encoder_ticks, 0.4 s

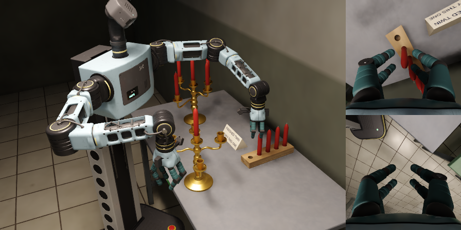R joints 89 67 -84 104 91 -95 40, 464 -319 1061, -1 0 -100, 100 -5 -1, 28, tips 19 -22 131, 19 22 131, -19 22 131, -19 -22 131. L joints 91 44 -113 75 96 -69 -35, 549 289 920, 0 0 -100, -43 90 1, 34, tips 19 25 131, 19 -25 131, -19 -25 131, -19 25 131. Torso joints 769. Base. Camera 993 -1059 1828, -48 72 -50, 85 52 -7
3058,2813,1093,3233,3081,968,2501,28,19,-22,131,19,22,131,-19,22,131,-19,-22,131,3079,2544,767,2900,3144,1264,1655,34,19,25,131,19,-25,131,-19,-25,131,-19,25,131,769,0,0,2048

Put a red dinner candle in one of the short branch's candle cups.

3057,2814,1093,3233,3082,968,2501,28,19,-22,131,19,22,131,-19,22,131,-19,-22,131,3024,2520,767,2857,3130,1308,1645,34,19,26,131,19,-25,131,-19,-24,131,-19,24,131,769,0,0,2048
